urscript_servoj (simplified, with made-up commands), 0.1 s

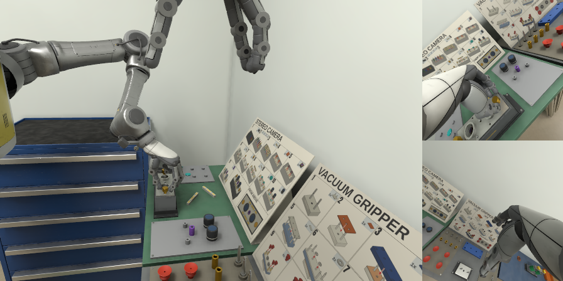R joints 81 84 -40 98 -93 92 -146, 569 -336 499, 0 0 -100, 100 0 0, 104, tips 9 -10 133, 25 112 135, 7 113 135, -11 113 131. L joints 94 50 -126 131 17 -57 122, 529 90 92, -1 -1 -100, -97 25 1, 22, tips 15 -31 134, 25 -70 136, 7 -70 135, -11 -43 71. Torso joints 792. Base. Camera 516 -672 509, 19 93 -32, 98 -18 4
right: servoj([1.4178, 1.4732, -0.6923, 1.7169, -1.6240, 1.6115, -2.5469])
right: rq_move(0)
right: set_thumb([0.009, -0.010, 0.133])
right: set_index([0.025, 0.112, 0.135])
right: set_middle([0.007, 0.113, 0.135])
right: set_ring([-0.011, 0.113, 0.131])
left: servoj([1.6356, 0.8641, -2.1992, 2.2935, 0.3042, -0.9939, 2.1241])
left: rq_move(200)
left: set_thumb([0.015, -0.031, 0.134])
left: set_index([0.025, -0.070, 0.136])
left: set_middle([0.007, -0.070, 0.135])
left: set_ring([-0.011, -0.043, 0.071])
set_torso([0.792])
set_base([0.000, 0.000, 0.0000])

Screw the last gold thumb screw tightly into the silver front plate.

right: servoj([1.4160, 1.4744, -0.6920, 1.7180, -1.6237, 1.6095, -2.5469])
left: servoj([1.6212, 0.7250, -2.0907, 2.3161, 0.6164, -1.3802, 2.4763])
left: rq_move(201)
set_base([0.000, 0.000, 0.0003])
